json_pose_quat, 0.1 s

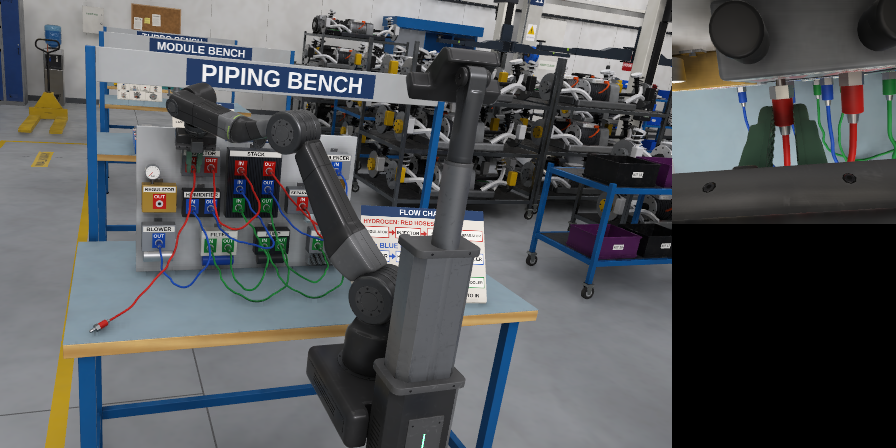R 665 361 357, 33 0 -94, -1 -100 0, 15. Base. Camera -1058 577 753, 89 -35 -30, -34 -94 11
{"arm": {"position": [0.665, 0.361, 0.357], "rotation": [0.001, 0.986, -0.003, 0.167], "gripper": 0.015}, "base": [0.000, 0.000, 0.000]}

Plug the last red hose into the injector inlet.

{"arm": {"position": [0.678, 0.362, 0.357], "rotation": [0.001, 0.985, -0.003, 0.174], "gripper": 0.000}}
